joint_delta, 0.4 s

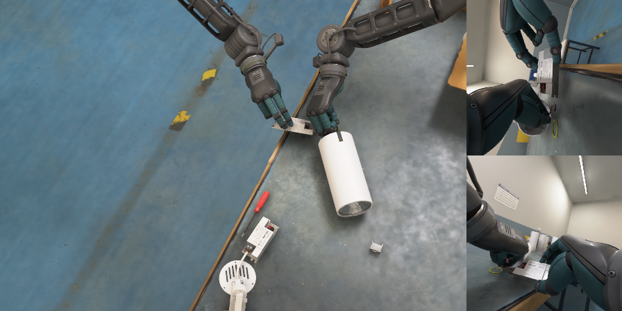R joints 39 12 -95 73 -73 -32 146, 478 171 42, 35 65 -67, 70 29 65, 34, tips 15 22 124, 23 71 126, 7 71 125, -10 43 56. L joints 32 51 -89 105 -34 -73 69, 470 285 20, 44 58 -69, -89 35 -27, 0, tips 16 -42 125, 17 -53 126, 6 -43 74, -10 -40 66. Torso joints 409. Base. Camera 1242 498 1352, -42 -27 -87, -42 90 -8

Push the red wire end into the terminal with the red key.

R500500500500500500500485t504528492i498485496m499488496r500499500 L500500500500500500500501t501491496i502510496m500500495r500500495 B500500500
